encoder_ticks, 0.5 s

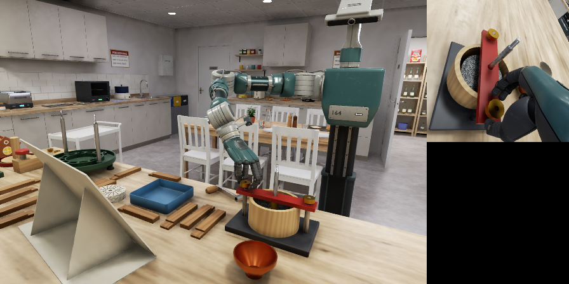R joints 95 61 -112 94 122 -47 -52, 535 -208 131, -3 1 -100, 37 93 0, 39, tips 14 20 124, 24 74 125, 7 74 125, -10 40 65, -21 39 59. Torso joints 821. Base. Camera 1244 94 447, -83 -50 -24, -51 86 1
3134,2739,777,3113,3436,1516,1462,39,14,20,124,24,74,125,7,74,125,-10,40,65,-21,39,59,821,0,0,2048

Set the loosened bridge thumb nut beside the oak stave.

3238,2772,648,3291,2912,1658,2308,39,14,20,124,24,74,125,7,75,125,-10,40,66,-21,39,59,820,0,0,2048
